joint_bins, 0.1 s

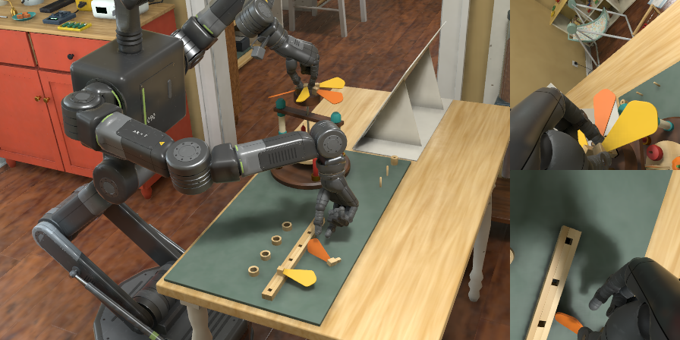R joints 88 12 -75 53 -113 92 148, 617 -139 57, -10 -63 -77, 34 71 -62, 11, tips 15 28 124, 15 66 125, 7 43 74, -10 40 66, -22 39 59. L joints 143 28 -111 112 88 -94 87, 461 147 280, -4 27 -96, -96 -28 -4, 1, tips 16 -34 124, 17 -56 126, 6 -45 63, -10 -43 56, -22 -42 51. Torso joints 211. Base. Camera 1084 -1247 955, -42 74 -52, 89 45 -8

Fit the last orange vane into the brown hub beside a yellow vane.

128 128 128 128 128 128 128 29 128 128 128 128 128 128 128 128 128 128 128 128 128 128 128 127 128 128 128 128 128 129 1 128 128 128 128 128 128 128 128 128 128 128 128 128 128 128 128 128 128 128
